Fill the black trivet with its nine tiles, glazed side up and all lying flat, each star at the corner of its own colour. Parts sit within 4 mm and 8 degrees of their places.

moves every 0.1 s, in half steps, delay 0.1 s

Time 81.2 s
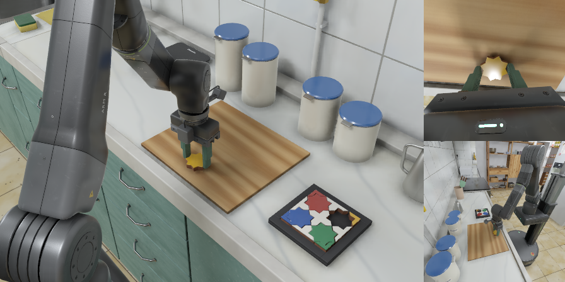C539 R485688458500600500579500439052e455551418

R520460484502498500500
R543468471500496500500
R566476456500494500500
R581484449500494500500
R588492442500494500500
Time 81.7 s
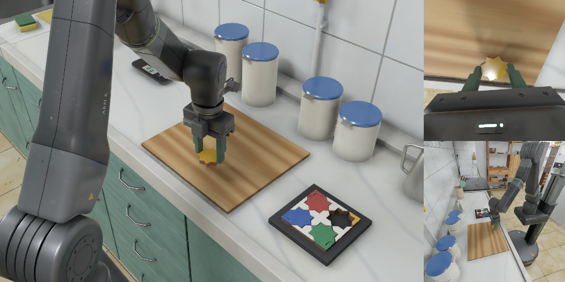C539 R495679452500600500581500442052e459546410

R590496442500494500500
R590498442500492498500
R590498442500492498500
R588498444500494498500
R588498444500494500500
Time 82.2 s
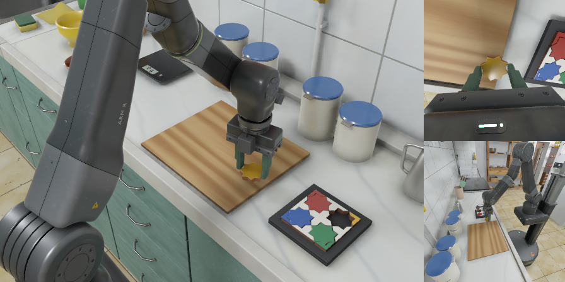C539 R520679436500600500585500447052e472547403

R588498442500492500500
R588498442500492498500
R588498444500494498500
R588500444498494500500
R588502444500494500500
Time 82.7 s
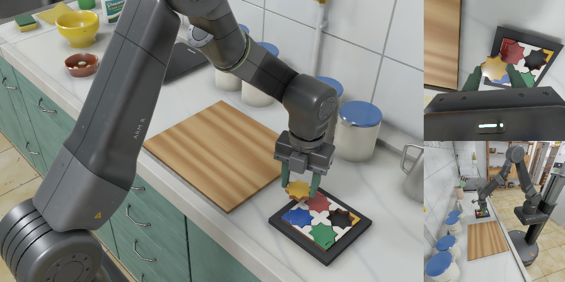C539 R544679422500600501588501452052e486550397

R584506444500494498500
R569508454500494498500
R549512468
R524514485500498498500
R508516495
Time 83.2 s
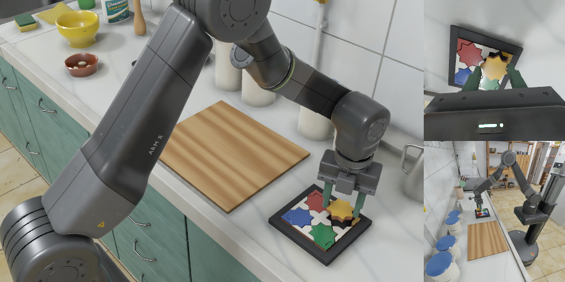C539 R562681410500600500590500456052e499556391

hold
R498502500500500500500
hold
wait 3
R494500501
hold
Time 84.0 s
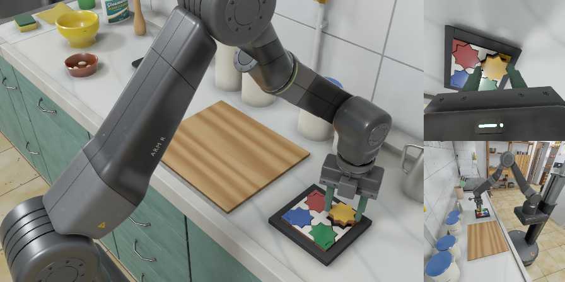C539 R563683410500600500590500457052e501558392

R496498500
hold
hold
R498502500
R498508500
R498514500500502500500
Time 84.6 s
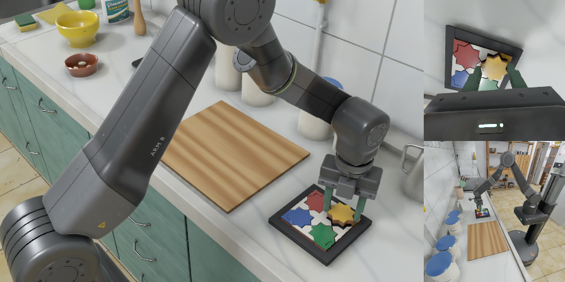C539 R562684410500600500590500457052e500558392

R498516498
R500512498
R500506498500500500510
hold
R498498500
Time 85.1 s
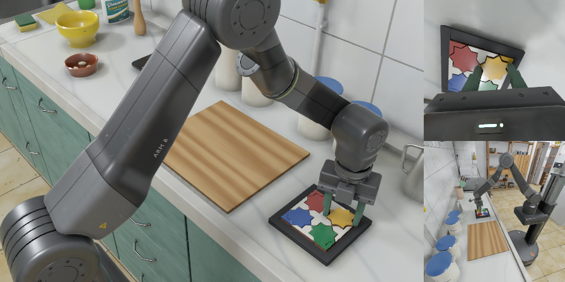C539 R562687410500600500590500456052e502560393

hold
hold
hold
R498482500
R496460498
R485428496
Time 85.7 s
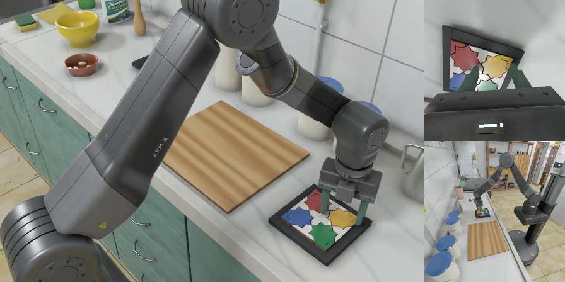C539 R562685410500600500590500456062e502559393

R471410491500500500540
R454420487500500500540
R446446484500500500540
R454466485500500500540
R467476490500500500521
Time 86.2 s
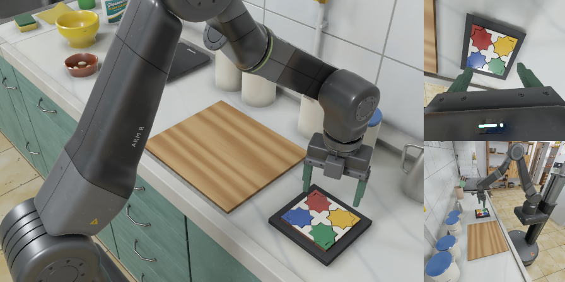C539 R552667407500600500590500456100e489547386

R481488494
hold
R498498498
hold
hold
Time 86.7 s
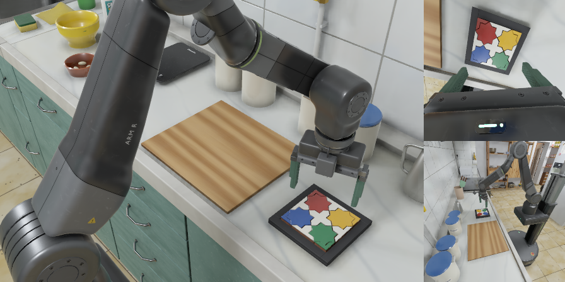C539 R549665406500600500590500456110e484544384

hold
hold
hold
hold
hold
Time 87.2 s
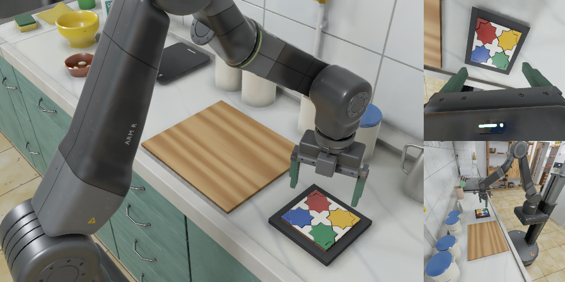C539 R549665406500600500590500456110e484543384

done
